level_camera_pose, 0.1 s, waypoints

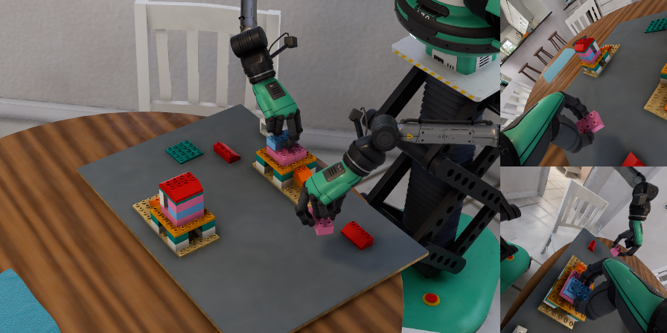R 82 1057 1452, 1 100 1, 60 0 -80, 27, tips 15 25 124, 24 68 125, 6 67 125, -10 43 56, -22 41 51. L 148 1057 1188, 0 100 0, 97 0 23, 27, tips 15 -26 124, 24 -68 125, 7 -68 125, -10 -43 56, -22 -42 51. Base. Camera 1162, 1 62 79, 100 -1 0
R520764613501600501560500420027t500500500i500500500m500500500r500500500l500500500 L537764547500600500597500523027t500500500i500500500m500500500r500500500l500500500 B500500500

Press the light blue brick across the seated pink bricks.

R520765613501600501559500419012t500512498i499494499m501493498l501499501 L537764547500600499597500524013t501489498i499507498m500505498l501500501 B500501500
